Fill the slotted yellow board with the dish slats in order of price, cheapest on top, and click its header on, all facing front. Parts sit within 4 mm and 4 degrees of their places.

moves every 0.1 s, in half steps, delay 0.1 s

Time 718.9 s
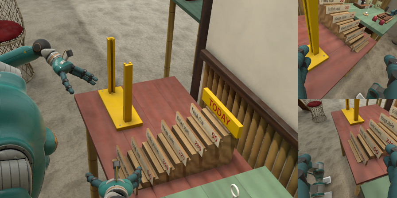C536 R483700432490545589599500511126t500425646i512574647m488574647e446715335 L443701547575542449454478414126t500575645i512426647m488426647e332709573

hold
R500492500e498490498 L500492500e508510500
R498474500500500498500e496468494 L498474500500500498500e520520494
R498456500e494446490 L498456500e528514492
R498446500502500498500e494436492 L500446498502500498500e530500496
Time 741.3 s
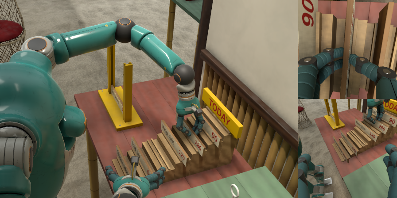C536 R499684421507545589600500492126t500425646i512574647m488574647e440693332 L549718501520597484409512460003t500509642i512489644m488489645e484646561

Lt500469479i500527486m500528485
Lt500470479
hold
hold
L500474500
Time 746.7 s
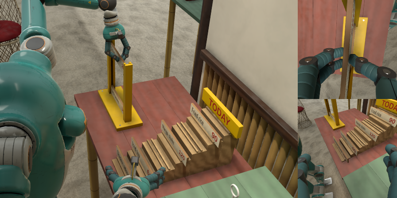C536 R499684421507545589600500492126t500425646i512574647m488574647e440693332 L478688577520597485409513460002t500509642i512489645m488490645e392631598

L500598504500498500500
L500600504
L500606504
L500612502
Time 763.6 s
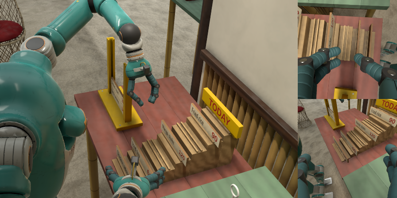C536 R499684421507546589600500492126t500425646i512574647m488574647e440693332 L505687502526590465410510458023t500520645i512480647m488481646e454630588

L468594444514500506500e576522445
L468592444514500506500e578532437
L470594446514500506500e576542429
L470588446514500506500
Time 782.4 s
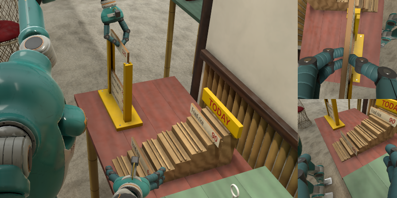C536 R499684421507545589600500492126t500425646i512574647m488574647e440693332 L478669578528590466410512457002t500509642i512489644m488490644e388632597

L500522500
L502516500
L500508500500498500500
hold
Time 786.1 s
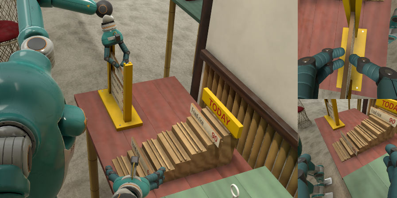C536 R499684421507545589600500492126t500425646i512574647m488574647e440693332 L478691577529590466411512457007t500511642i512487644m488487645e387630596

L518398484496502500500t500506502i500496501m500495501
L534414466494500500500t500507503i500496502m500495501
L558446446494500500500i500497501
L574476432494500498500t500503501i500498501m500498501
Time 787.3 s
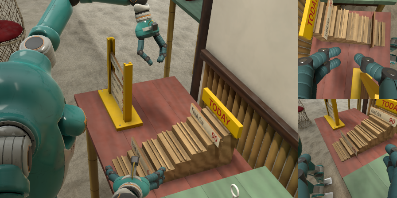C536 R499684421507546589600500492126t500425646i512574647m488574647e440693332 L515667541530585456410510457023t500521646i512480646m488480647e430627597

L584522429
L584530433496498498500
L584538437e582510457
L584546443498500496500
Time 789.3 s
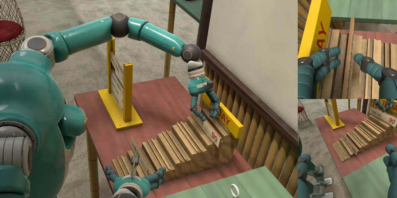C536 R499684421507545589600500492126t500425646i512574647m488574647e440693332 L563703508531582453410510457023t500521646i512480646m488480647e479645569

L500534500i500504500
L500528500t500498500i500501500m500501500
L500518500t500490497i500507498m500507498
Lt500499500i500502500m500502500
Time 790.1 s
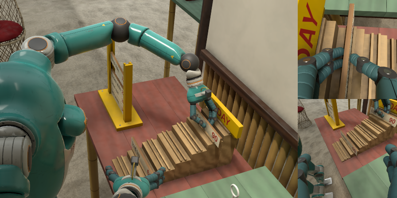C536 R499684421507545589600500492126t500425646i512574647m488574647e440693332 L563712507531583454410510457008t500512644i512487646m488487646e479649568

Lt500481490i500514494m500515493
Lt500469479i500524487m500525486
Lt500467475i500527484m500527484
Lt500467476i500528484m500529484
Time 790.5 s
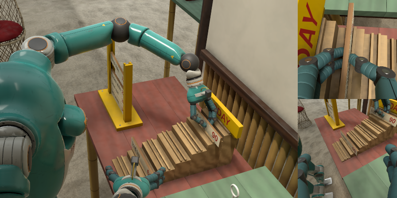C536 R499684421507545589600500492126t500425646i512574647m488574647e440693332 L563712507531583454410510457003t500509643i512489645m488489645e479649568

Lt500468477
Lt500468478
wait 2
L500474500
L498446500
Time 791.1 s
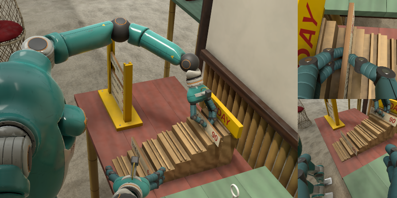C536 R499684421507545589600500492126t500425646i512574647m488574647e440693332 L563712508531583454410510457002t500508643i512489645m488489645e479649568

L490416504
L478404508
L464398514
L452404520
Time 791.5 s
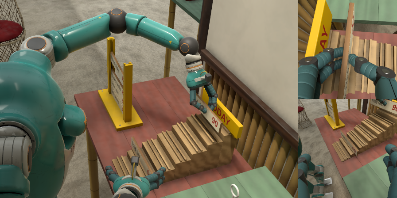C536 R499684421507545589600500492126t500425646i512574647m488574647e440693332 L560693509532583454410510457002t500508643i512489645m488489645e476641571

L442408524e450446536
L436412526
L434414530
L430422536
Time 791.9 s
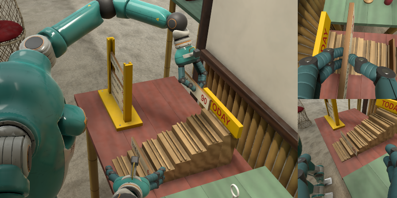C536 R499684421507545589600500492126t500425646i512574647m488574647e440693332 L547674514532583454411511457002t500508643i512489645m488489645e466630579

L426428544
L424442553
L422462563
L424480573
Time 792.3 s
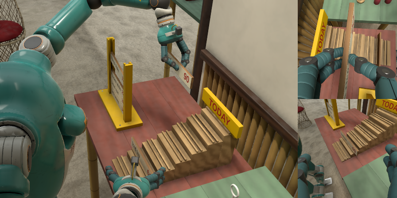C536 R499684421507545589600500492126t500425646i512574647m488574647e440693332 L531660525532583454411511456002t500508643i512489645m488489645e451625588

L425494581
L425500583
L425502583
L425502581
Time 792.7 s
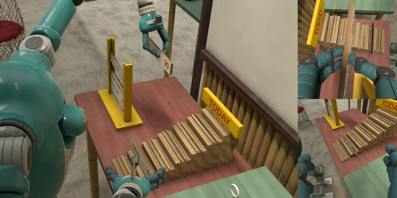C536 R499684421507545589600500492126t500425646i512574647m488574647e440693332 L515658542532583454411510456002t500508643i512489645m488489645e432626596

L425502581
L425502583
L425502583498500500500t500469479i500529484m500529483
L425500581e416512495
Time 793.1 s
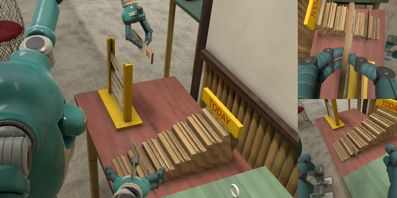C536 R499684421507545589600500492126t500425646i512574647m488574647e440693332 L499659560532583454411510457002t500508643i512489645m488489645e411628599

L427502578e428516492
L434502572
L450500556
L466502536
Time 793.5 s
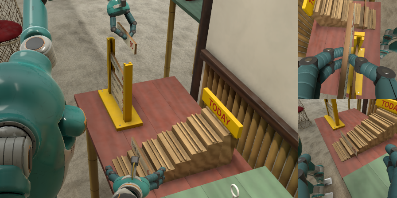C536 R499684421507545589600500492126t500425646i512574647m488574647e440693332 L484659576532582453411510456002t500508643i512489645m488489645e394630598

L484500516
hold
L500500500
hold
L500502500
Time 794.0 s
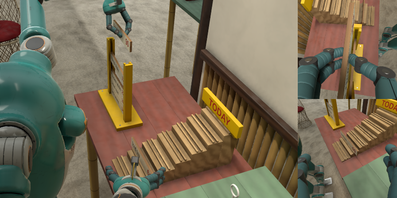C536 R499684421507545589600500492126t500425646i512574647m488574647e440693332 L481659579532582453411510456002t500508643i512489645m488489645e391631597

L492518498502498500500
L486534494504498500500
L486536494
L490530496502498498500
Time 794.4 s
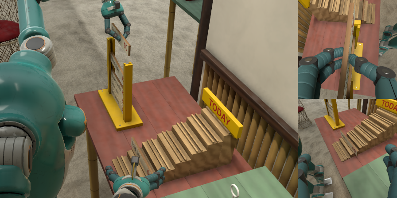C536 R499684421507545589600500492126t500425646i512574647m488574647e440693332 L479664578532583455411511456002t500508643i512489645m488489645e388631596

L494526500
L496524500
L500522500
L500522500
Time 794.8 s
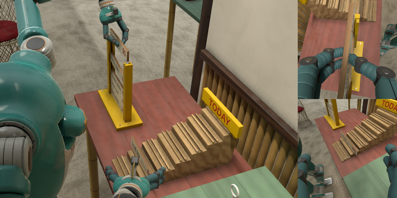C536 R499684421507545589600500492126t500425646i512574647m488574647e440693332 L477669578533583456411512455002t500508643i512489645m488489645e385631595

L500522500
L500520500
L500512500
hold
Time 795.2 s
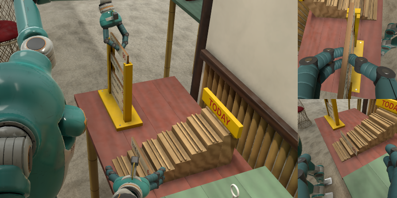C536 R499684421507545589600500492126t500425646i512574647m488574647e440693332 L478674578533583455411512455002t500508643i512489645m488489645e384631595

hold
L500504500t500468477i500528485m500528484
L500524500
L500548500
L500570500
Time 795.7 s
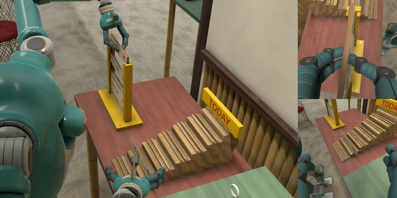C536 R499684421507545589600500492126t500425646i512574647m488574647e440693332 L477676578533583455411511455002t500508643i512489645m488489645e384631595

L500580500
L500570502
L500554502
L500536500
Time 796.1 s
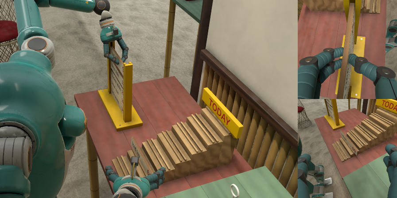C536 R499684421507545589600500492126t500425646i512574647m488574647e440693332 L477691578533583455411511456002t500508643i512489645m488489645e385631595

L500522500
L500510500
L500504500
hold
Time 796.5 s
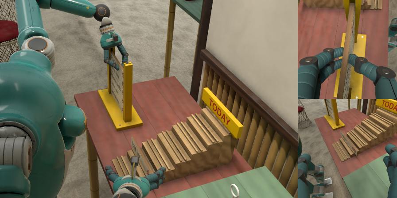C536 R499684421507545589600500492126t500425646i512574647m488574647e440693332 L477697578533583455411512455002t500508643i512489645m488489645e386631595

hold
Lt500482490i500515493m500515493
Lt500501500i500501500m500501500
L502488500t500501500i500499500m500499500
L502462500t500502500i500498500m500498500
L500432500t500502500i500496500m500497500
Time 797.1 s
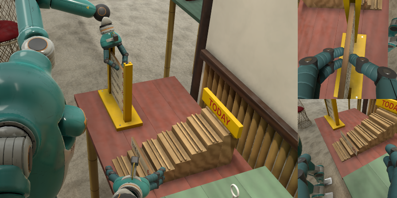C536 R499684421507545589600500492126t500425646i512574647m488574647e440693332 L477696578533583455411511455006t500511643i512488646m488488646e386631595

L500408500500500502500t500505500i500495500m500495500
L504396492498502502500t500507501i500495500m500495500
L512396478t500506502i500496501m500496501
L524418456498502502500t500504502m500497501
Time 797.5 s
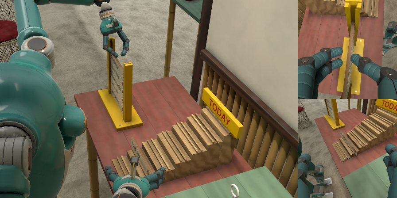C536 R498684421507545589600500492126t500425646i512574647m488574647e440693332 L478678578533583455411511456015t500516644i512483646m488484646e385630595

L540450428498502502500t500503501
L549480408i500499500
L551496402500500500500
L551502400
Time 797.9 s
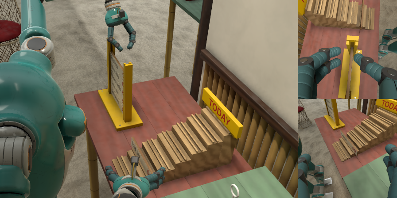C536 R499684421507545589600500492126t500425646i512574647m488574647e440693332 L485666564531583454410510457022t500520645i512481647m488481647e394629597

L551504400502500500500
L553504402
L553506402500500500500e596494499
L549510400500500502500
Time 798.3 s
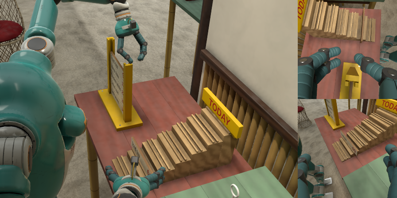C536 R499684421507545589600500492126t500425646i512574647m488574647e440693332 L496667542531584456410510457023t500521645i512481646m488481647e411628599

L545518400504500502500
L539536402504500502500
L531548406506500502500
L523562412506500502500
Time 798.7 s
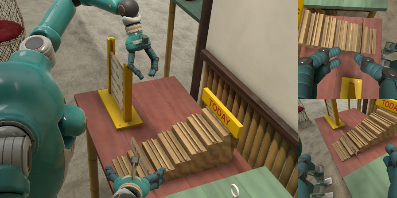C536 R499684421507546589600500492126t500425646i512574647m488574647e440693332 L506671521529585457410509457023t500521645i512481646m488481647e434627596

L513574420508500502500
L504584428510498504500e580510461
L498590436510498504500e576514457
L494594442510500504500e572522458
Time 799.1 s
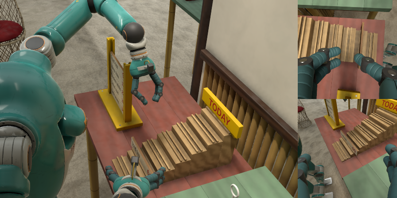C536 R499684421507546589600500492126t500425646i512574647m488574647e440693332 L509686503527589463410510457023t500521645i512481646m488481647e454629588

L490598446510500504500
L490594450510500504500
L490592452510500504500
L492576458510500502500
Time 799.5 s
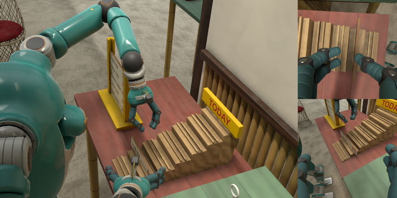C536 R499684421507545589600500492126t500425646i512574647m488574647e440693332 L507707491524592469410510458023t500521645i512481646m488481647e469636578

L494554470506500502500
L496530484
L498512494502500500500
hold
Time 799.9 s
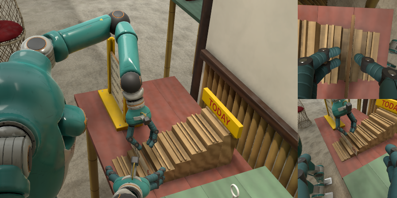C536 R499684421507545589600500492126t500425646i512574647m488574647e440693332 L506719484523594474409510459023t500521645i512481646m488481647e478643570

hold
hold
L500524500
L500546500498500498500e506526496
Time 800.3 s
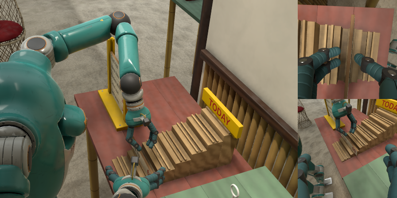C536 R499684421507545589600500492126t500425646i512574647m488574647e440693332 L505720484523594474409511459023t500521645i512481646m488481647e478643569

L500552500
L502544498
L500542498
L500538500t500496500i500504500m500504500
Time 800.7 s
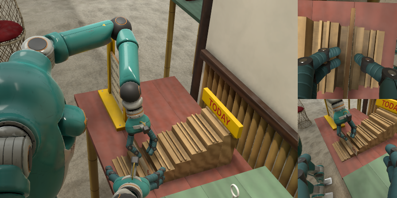C536 R499684421507545589600500492126t500425646i512574647m488574647e440693332 L506729484524593473410511459023t500521645i512481646m488481647e479649568

L500534500t500495499i500503499m500504499
L500528500t500483493i500513495m500514495
L498516500t500496499i500503499m500504499
L500504500t500486494i500512496m500512496
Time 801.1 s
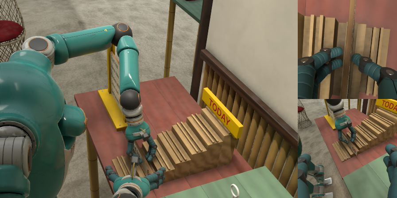C536 R499684421507545589600500492126t500425646i512574647m488574647e440693332 L506737484524593473410511459011t500514644i512485645m488486645e480655568

Lt500483492i500513495m500514494
Lt500480489i500516493m500517492
Lt500472481i500523488m500524487
Lt500471480i500524488m500526486
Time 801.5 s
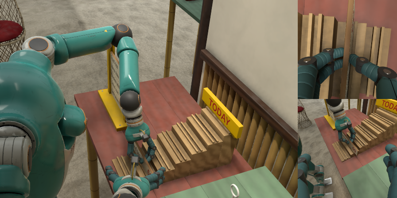C536 R499684421507545589600500492126t500425646i512574647m488574647e440693332 L506737484524593473410511459004t500510642i512489644m488489645e480655568

L500500500t500470479i500526487m500527485
hold
Li500526486
hold
L500496500
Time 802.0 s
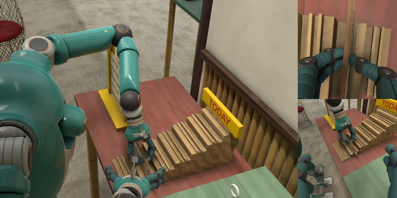C536 R499684421507545589600500492126t500425646i512574647m488574647e440693332 L506737484524593473410511459002t500509642i512490644m488490644e480655568

L500476500
L500452500
L502424506
L504406512e482430514
